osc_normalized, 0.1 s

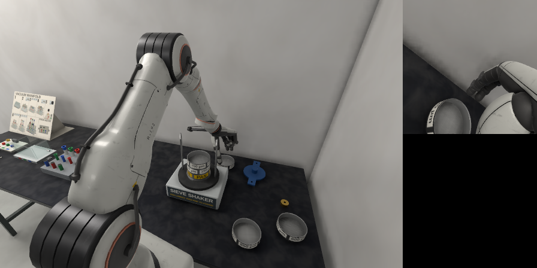R 768 29 80, -1 -27 -96, 100 -2 -1, 114, tips 22 -1 177, 34 134 178, 9 134 178, -14 57 94, -30 55 85. Base. Camera -13 -227 671, 77 39 -50, 45 -89 0

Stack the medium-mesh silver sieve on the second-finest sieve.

[-0.001, -0.003, -0.055, 0.000, 0.000, 0.000, -0.68, 0.000, 0.000, 0.000, 0.000, 0.000, 0.000, 0.000, 0.000, 0.000, 0.000, 0.000, 0.000, 0.000, 0.000, 0.000, 0.000, 0.000, 0.000]
